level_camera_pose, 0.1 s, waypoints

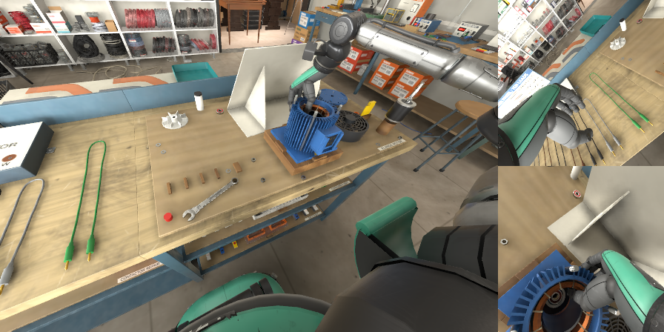R 186 292 471, 21 94 -26, -57 34 75, 29, tips 23 28 124, 20 74 126, 3 71 126, -12 61 121, -28 64 110. L -428 141 72, 0 100 -1, 24 -1 -97, 40, tips 15 -19 124, 21 -74 126, 4 -75 125, -12 -75 122, -27 -77 109. Base. Head -25 43. Camera 416, 4 77 64, 100 -6 0
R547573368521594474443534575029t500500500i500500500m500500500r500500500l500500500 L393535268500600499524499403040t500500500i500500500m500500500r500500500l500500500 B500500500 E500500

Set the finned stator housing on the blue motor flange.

R546573367521594474443534575015t500514495i500489498m501494498r500498499 L393535268501600500525500403040t500501500
